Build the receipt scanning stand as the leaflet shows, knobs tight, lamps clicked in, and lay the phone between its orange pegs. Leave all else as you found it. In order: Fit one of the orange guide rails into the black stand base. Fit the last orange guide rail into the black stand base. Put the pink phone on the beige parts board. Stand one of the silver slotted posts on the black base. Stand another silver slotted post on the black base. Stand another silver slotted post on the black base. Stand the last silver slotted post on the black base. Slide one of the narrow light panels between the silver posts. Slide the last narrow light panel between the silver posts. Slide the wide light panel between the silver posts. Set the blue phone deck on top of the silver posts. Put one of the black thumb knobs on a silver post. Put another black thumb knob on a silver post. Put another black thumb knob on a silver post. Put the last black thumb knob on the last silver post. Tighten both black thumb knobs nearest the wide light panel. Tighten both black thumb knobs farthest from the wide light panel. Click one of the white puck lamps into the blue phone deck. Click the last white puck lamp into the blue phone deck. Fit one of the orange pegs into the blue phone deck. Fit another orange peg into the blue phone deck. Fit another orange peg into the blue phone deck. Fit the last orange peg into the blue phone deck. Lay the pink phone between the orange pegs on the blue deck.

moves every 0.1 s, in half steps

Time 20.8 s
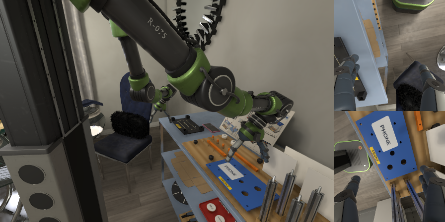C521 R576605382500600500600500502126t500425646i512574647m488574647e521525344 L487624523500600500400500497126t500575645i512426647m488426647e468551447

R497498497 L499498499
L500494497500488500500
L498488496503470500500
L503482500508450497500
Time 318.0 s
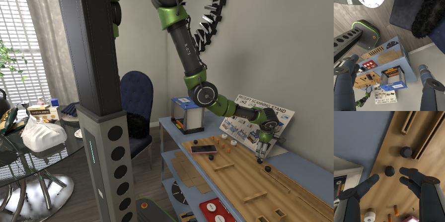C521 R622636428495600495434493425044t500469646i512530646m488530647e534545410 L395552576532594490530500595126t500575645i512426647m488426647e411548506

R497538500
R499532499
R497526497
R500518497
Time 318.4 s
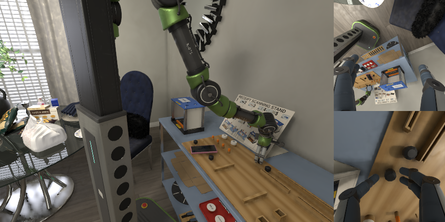C521 R622641428495600495434493425044t500469646i512530646m488530647e537543410 L395552576532594490530500595126t500575645i512426647m488426647e411548506

R499512499
hold
hold
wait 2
Rt500506500i500496500m500495500
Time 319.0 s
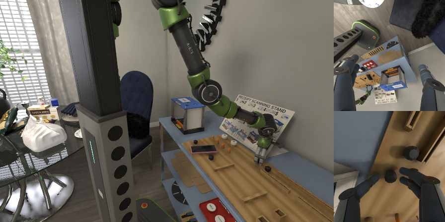C521 R622642428495600495434493425044t500469646i512530646m488530647e538543410 L395552576532594490530500595126t500575645i512426647m488426647e411548506

hold
Rt500506500i500496500m500495500
Rt500506500i500496500m500495500
Rt500506500i500496500m500495500
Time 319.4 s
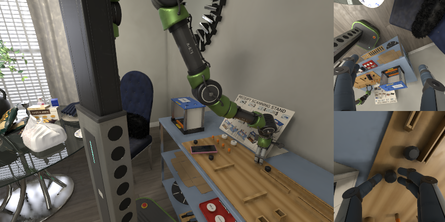C521 R622642428495600495434493425033t500475646i512526646m488525647e538543410 L395552576532594490530500595126t500575645i512426647m488426647e411548506

Rt500506500i500496500m500495500
Rt500506500i500496501m500495500
Rt500506500i500496501m500495500
Rt500506500i500495500m500495500
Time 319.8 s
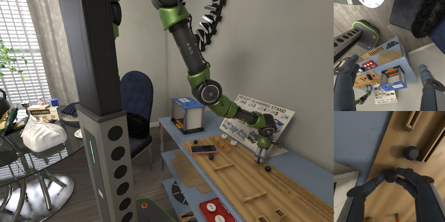C521 R622642428495600495434493425020t500483646i512521647m488519647e538543410 L395552576532594490530500595126t500575645i512426647m488426647e411548506

Rt500501500i500497500m500500499
Rt500510495i500492497m500492497
Rt500520490i500485494m500485494
Rt500527485i500479491m500479491
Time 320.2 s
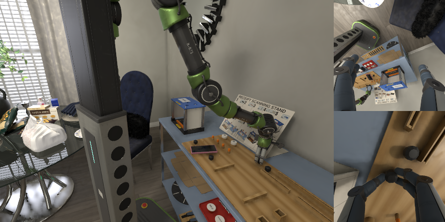C521 R622642428495600495434493425017t500485645i512520647m488518646e538543410 L395552576532594490530500595126t500575645i512426647m488426647e411548506

Rt500524487
hold
hold
R493472510500496500500
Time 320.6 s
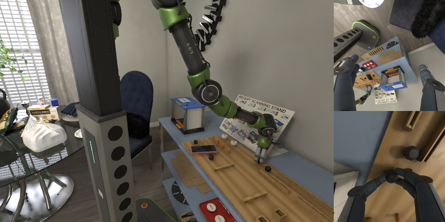C521 R622642428495600495434493425014t500487644i512519647m488517646e538543410 L395552576532594490530500595126t500575645i512426647m488426647e411548506

R484448526500488500500
R466430556500472500500
R450426582500458500500
R440428602500446500500
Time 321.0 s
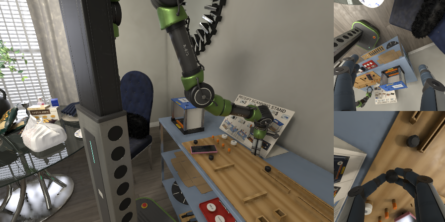C521 R617632437496600494446493416014t500487644i512519647m488517646e531546411 L395552576532594490530500595126t500575645i512426647m488426647e411548506

R434430611500442500500
R432430614501438501500
R433430615501438501500
R433430615501438501500
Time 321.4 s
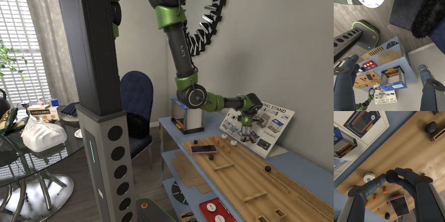C521 R607622455499600493475493403014t500487644i512519647m488517646e524548414 L395552576532594490530500595126t500575645i512426647m488426647e411548506

R433430615501438501500
R432432617501438501500
R432432617501438501500
R432432617501438501500t500522489i500478491
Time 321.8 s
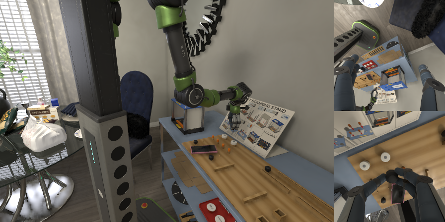C521 R597611473501600493508493401014t500487644i512519647m488517646e522548417 L395552576532594490530500595126t500575645i512426647m488426647e411548506

R432430617501438501500
R433430615501438501500
R433430615500438503500
R433430615500438503500
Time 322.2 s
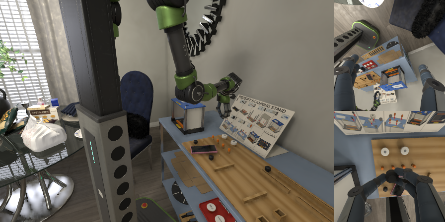C521 R587601491503600493540493409014t500487644i512519647m488517646e524546424 L395552576532594490530500595126t500575645i512426647m488426647e411548506

R433430615501438501500
R433430615501440501500
R432430614501440501500
R433430613500440500500
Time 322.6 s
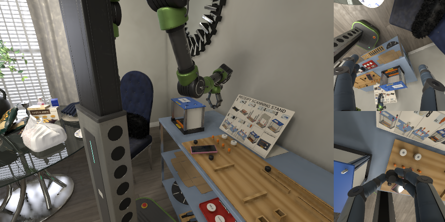C521 R577590509505600495567493426014t500487644i512519647m488517646e527543434 L395552576532594490530500595126t500575645i512426647m488426647e411548506

R434432611500440500500
R441438601501446501500
R448448588500454503500
R461472562500466503500
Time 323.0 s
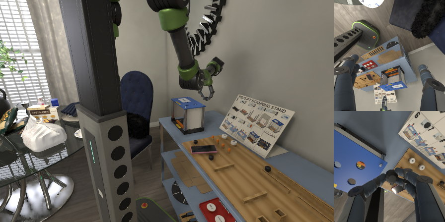C521 R568581525506600496585493448014t500487644i512519647m488517646e530537446 L395552576532594490530500595126t500575645i512426647m488426647e411548506

R474494539500478500500
R486510517
R495516506
R499514499501498501500
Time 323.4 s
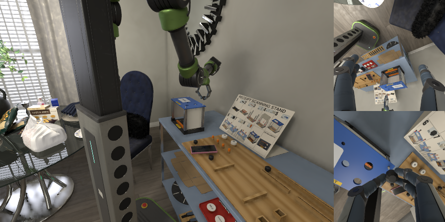C521 R565582529507600496589493454014t500487644i512519647m488517646e530534451 L395552576532594490530500595126t500575645i512426647m488426647e411548506

R500512497
hold
hold
hold
hold
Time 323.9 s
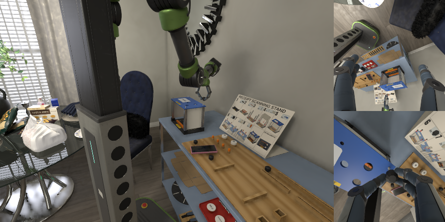C521 R565584529506600497589493454014t500487644i512519647m488517646e530534451 L395552576532594490530500595126t500575645i512426647m488426647e411548506

hold
Rt500521490i500478490m500479491
hold
hold
hold
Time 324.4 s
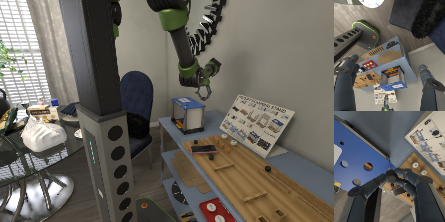C521 R565584529506600497589493454014t500486645i512519646m488517646e530534451 L395552576532594490530500595126t500575645i512426647m488426647e411548506

hold
hold
R501498496
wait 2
R497510497
R494520497501500499500
R494528497
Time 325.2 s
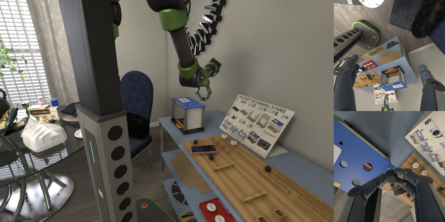C521 R565585529506600497589493454014t500486645i512519646m488517646e530535450 L395552576532594490530500595126t500575645i512426647m488426647e411548506

R496526496
R498522496
R500518497
R500514497
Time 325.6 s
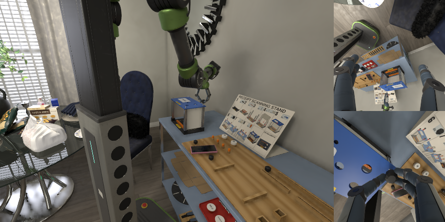C521 R565588529506600497589493454014t500486645i512519646m488517646e529535450 L395552576532594490530500595126t500575645i512426647m488426647e411548506

R500512497
R500512497
R500512497
R500512497
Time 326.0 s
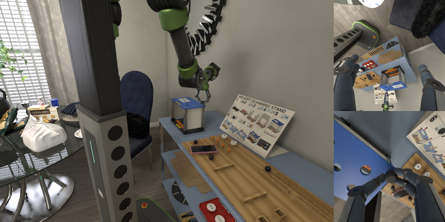C521 R565591529506600497589493454014t500486645i512519646m488517646e529535450 L395552576532594490530500595126t500575645i512426647m488426647e411548506

R500508497
R500506497
hold
hold
hold
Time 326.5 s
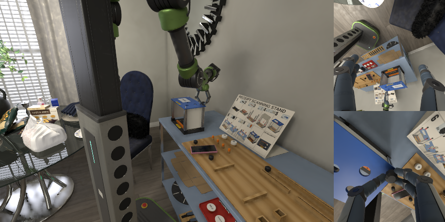C521 R565592529507600497589493454014t500486645i512518646m488516646e529535450 L395552576532594490530500595126t500575645i512426647m488426647e411548506

R500500497501516501500
R501500499501536501500
R501500499500574500500
R503502500500608500500
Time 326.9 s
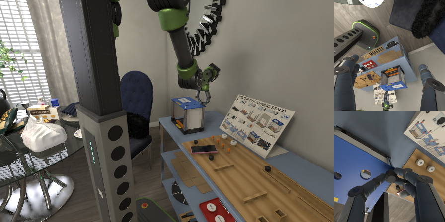C521 R565592529506600496577493436014t500486645i512518646m488516646e528536448 L395552576532594490530500595126t500575645i512426647m488426647e411548506

R501502501500634500500
R503500503501648499500
R504500501501648499500
R504500501504636498500
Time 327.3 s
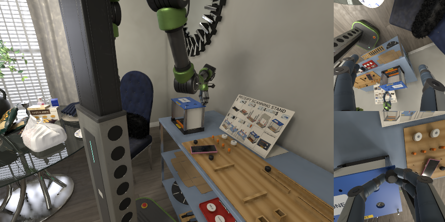C521 R565592530501600492512492401014t500486645i512518646m488516646e523540443 L395552576532594490530500595126t500575645i512426647m488426647e411548506

R503500500504598498500
hold
hold
hold
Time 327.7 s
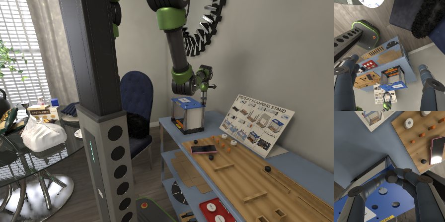C521 R566592530499600493479493402014t500486645i512518646m488516646e520542441 L395552576532594490530500595126t500575645i512426647m488426647e411548506

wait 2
Rt500517493i500484494m500485494
Rt500506498i500494498m500495498
Rt500499500i500501500m500501500
Rt500498500i500502500m500502500
Rt500497500i500503500m500503500
Rt500496500i500504500m500504500
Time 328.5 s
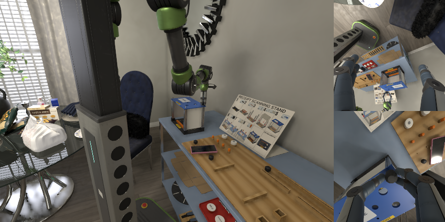C521 R566592530500600493479493402020t500483645i512521646m488519646e520542441 L395552576532594490530500595126t500575645i512426647m488426647e411548506

Rt500486500i500512500m500512500
Rm500510500
Ri500505500m500506500
Rt500497500
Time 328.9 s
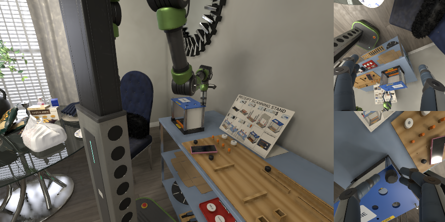C521 R566592530500600493479493402043t500470645i512531646m488529646e520542441 L395552576532594490530500595126t500575645i512426647m488426647e411548506

Ri500498500
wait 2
R501466496500498500500
R507436487500494500500
R520416458500478500500
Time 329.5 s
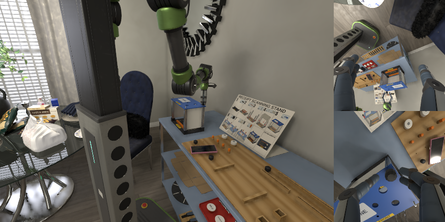C521 R566589530500600493480493402043t500469645i512530646m488529646e520542441 L395552576532594490530500595126t500575645i512426647m488426647e411548506

R536422424500460500500
R550446391500446500500
R560468372500438500500
R563488362499436501500
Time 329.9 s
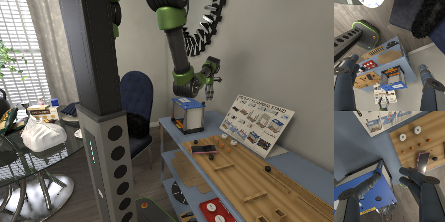C521 R572579517502600494503494400043t500469645i512530646m488529646e522544435 L395552576532594490530500595126t500575645i512426647m488426647e411548506

R568494361499436501500
R568498358499436501500
R568500358499436501500
R568502358499434501500
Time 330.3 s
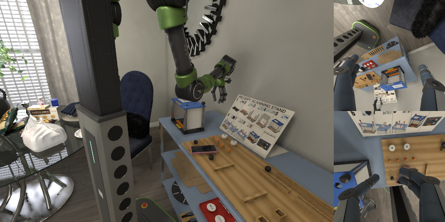C521 R583578495504600494536493407043t500469645i512530646m488529646e525545427 L395552576532594490530500595126t500575645i512426647m488426647e411548506

R568504358500436500500
R571510360507444490500
R573518363512454478500
R579528369513460468500
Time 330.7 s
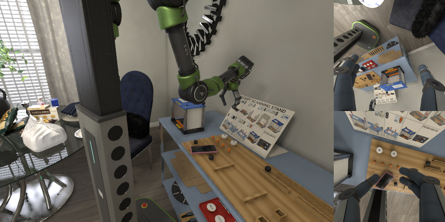C521 R594580474509600499563493423043t500469645i512530646m488529646e527546421 L395552576532594490530500595126t500575645i512426647m488426647e411548506

R584536376510460463500
R591546385502458463500
R596554392493454463500
R597564399485448469500
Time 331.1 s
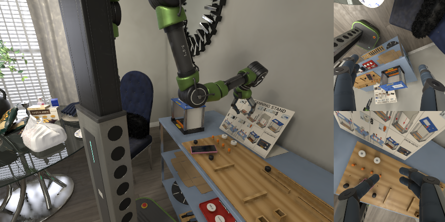C521 R608586456527596507576483438043t500469645i512530646m488529646e526547415 L395552576532594490530500595126t500575645i512426647m488426647e411548506

R596570404479442475500
R589580405473436485500
R578588403472432495500
R559596399471428508500
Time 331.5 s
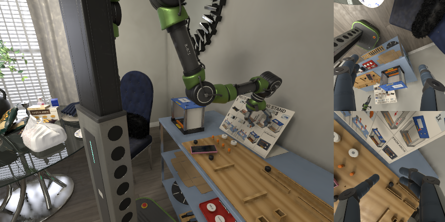C521 R622598442535594506589469467043t500469645i512530646m488529646e535544414 L395552576532594490530500595126t500575645i512426647m488426647e411548506

R535598398471424519500
R507592402475422526500
R484578411478420529500
R472558430482418527500
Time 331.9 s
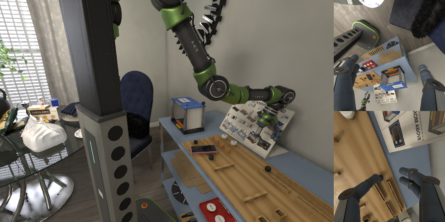C521 R626613427522597505597477509043t500469645i512530646m488529646e547539413 L395552576532594490530500595126t500575645i512426647m488426647e411548506

R467540447485416525500
R469526463489414520500
R475520471491414516500
R488518475493412510500
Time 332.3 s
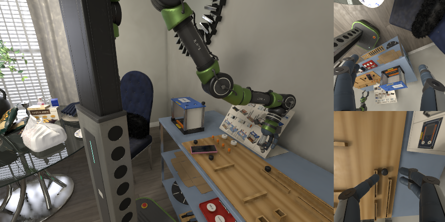C521 R621619420508600505585490552043t500469645i512530646m488529646e550537414 L395552576532594490530500595126t500575645i512426647m488426647e411548506

R498520476496412504500
R504522479497412503500
R506522479499412501500
R508522480499410499500
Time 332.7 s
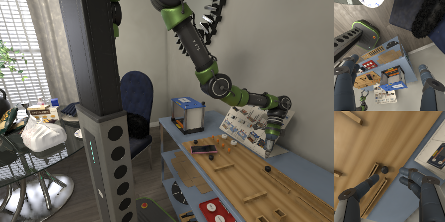C521 R621622416503600507552493585043t500469645i512530646m488529646e548538414 L395552576532594490530500595126t500575645i512426647m488426647e411548506

R509522478499410499500
R509522478499412499500
R508522480499414499500
R508524480499422499500
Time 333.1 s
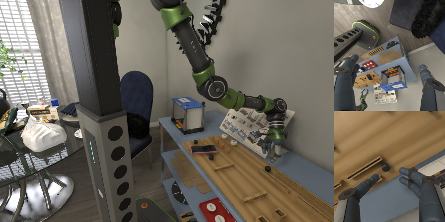C521 R623626413500600507507493599043t500469645i512530646m488529646e544540413 L395552576532594490530500595126t500575645i512426647m488426647e411548506

R506524481501430499500
R502528486501444499500
R503528491501458499500
R500526494499474499500
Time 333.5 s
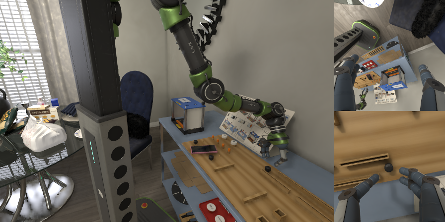C521 R624630411498600507474492596043t500469645i512530646m488529646e541542412 L395552576532594490530500595126t500575645i512426647m488426647e411548506

R500522497
R499516499
R499510499
R499506499
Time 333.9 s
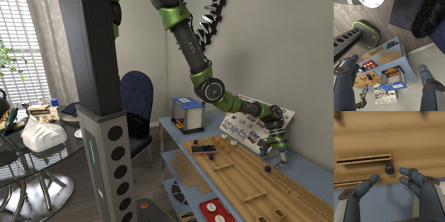C521 R624633411497600506468493595043t500469645i512530646m488529646e542541412 L395552576532594490530500595126t500575645i512426647m488426647e411548506

R499502499501500499500
hold
hold
hold
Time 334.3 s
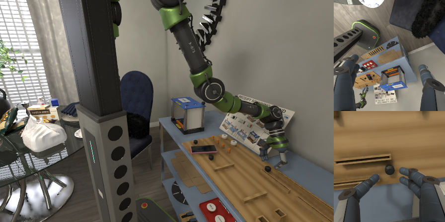C521 R624633411498600507468493595043t500469645i512530646m488529646e541541412 L395552576532594490530500595126t500575645i512426647m488426647e411548506

hold
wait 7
R497514500
R496528502
R497538500
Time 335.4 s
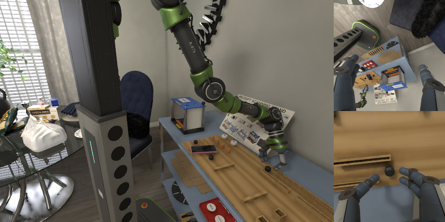C521 R624635411498600507468493595043t500469645i512530646m488529646e542541412 L395552576532594490530500595126t500575645i512426647m488426647e411548506

R499538499
R499532499
R497526497
R499518499
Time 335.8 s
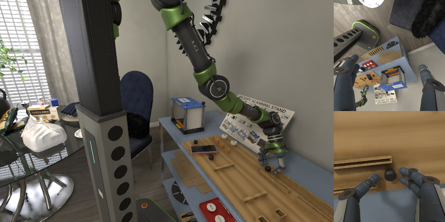C521 R624640411498600507468493595043t500469645i512530646m488529646e546539413 L395552576532594490530500595126t500575645i512426647m488426647e411548506

hold
R499506499
hold
hold
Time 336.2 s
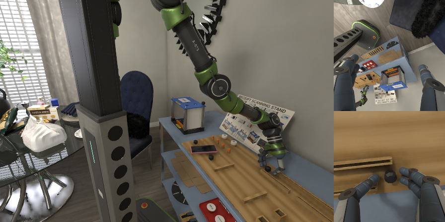C521 R623642411498600507468493595043t500469645i512530646m488529646e547538413 L395552576532594490530500595126t500575645i512426647m488426647e411548506

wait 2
Rt500505500i500496500m500496500
hold
Ri500496500
Rt500504500i500496500m500496500
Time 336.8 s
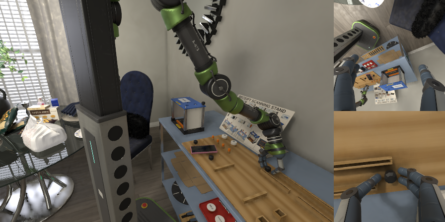C521 R623642411498600507468493595035t500474645i512526646m488526646e548538413 L395552576532594490530500595126t500575645i512426647m488426647e411548506

Rt500504500i500496500
Rt500504500i500496500m500496500
Rt500504500i500496500m500496500
Rt500504500i500496500
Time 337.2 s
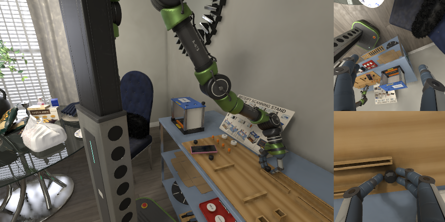C521 R623642411498600507468493595026t500478645i512521646m488522646e548538413 L395552576532594490530500595126t500575645i512426647m488426647e411548506

Rt500504500i500496500m500496500
Rt500504500i500496500
Rt500499500i500501500m500496500
Rt500504498i500497499m500498499
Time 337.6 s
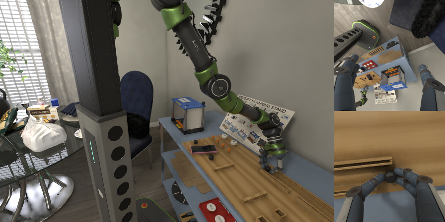C521 R623642411498600507468493595021t500481646i512519647m488519646e548538413 L395552576532594490530500595126t500575645i512426647m488426647e411548506

Rt500514494i500489496m500491497
Rt500523490i500483494m500485494
Ri500483494m500484494
hold
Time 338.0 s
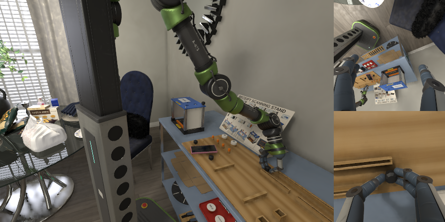C521 R623642411498600507468493595017t500484644i512518646m488518646e548538413 L395552576532594490530500595126t500575645i512426647m488426647e411548506

Ri500482493m500483493
Ri500481493
hold
hold
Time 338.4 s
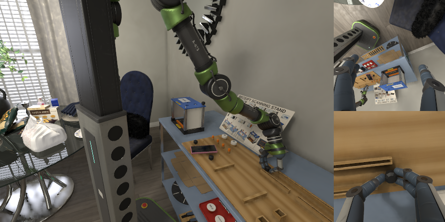C521 R623642411498600507468493595017t500484644i512518646m488518646e548538413 L395552576532594490530500595126t500575645i512426647m488426647e411548506

R490474510500496500500
R478450523500488500500
R455434551500472500500
R433432574500458500500t500521490i500480492m500482493
